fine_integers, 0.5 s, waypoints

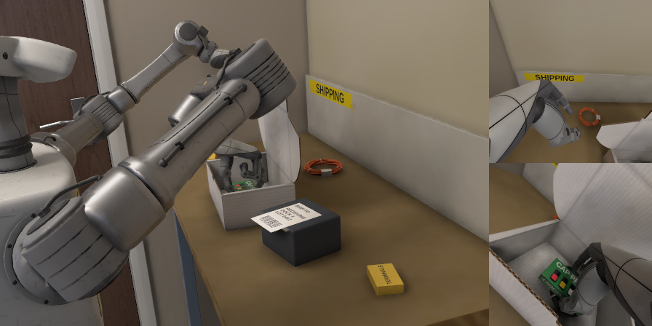R 548 182 40, 5 -6 -100, 99 -12 5, 33, tips 13 15 134, 17 81 136, 7 48 68, -11 47 60. L 700 402 225, 1 -61 -79, -100 -2 0, 18, tips 15 -27 134, 17 -75 135, 7 -47 80, -11 -43 71. Base. Camera 14 -867 506, 43 84 -32, 87 -48 -9
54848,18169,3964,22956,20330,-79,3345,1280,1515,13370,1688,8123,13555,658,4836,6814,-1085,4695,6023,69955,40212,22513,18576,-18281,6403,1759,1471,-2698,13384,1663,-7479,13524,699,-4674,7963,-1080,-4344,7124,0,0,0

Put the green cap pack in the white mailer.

54851,18154,3969,22955,20329,-60,3878,1255,1064,13371,1779,8581,13564,658,4839,6806,-1084,4702,6026,69961,40194,22526,18576,-18282,6403,1771,1456,-2704,13385,1651,-7428,13516,694,-4687,7986,-1082,-4344,7134,2,1,-3
